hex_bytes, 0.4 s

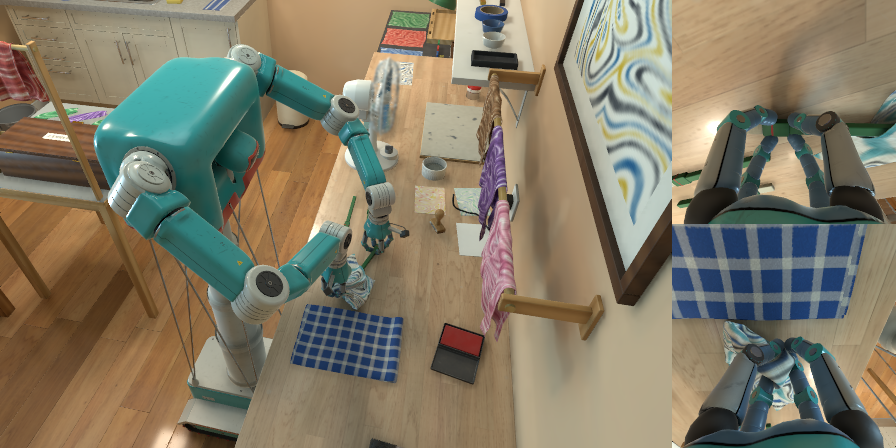R -7 1047 836, 0 100 0, -54 0 84, 1, tips 0 -9 126, 10 0 125, 0 5 127, -8 0 128. L 120 1084 1035, 0 100 0, 25 0 -97, 20, tips 0 15 122, 19 0 122, 0 -19 122, -15 0 122. Base. Camera 2011, 0 69 73, 100 1 0

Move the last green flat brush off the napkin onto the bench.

800800800800800800FFF80080080080080080080080080080080080084C7BC7F5800800800F56800800800800800800800800800800800800800800800
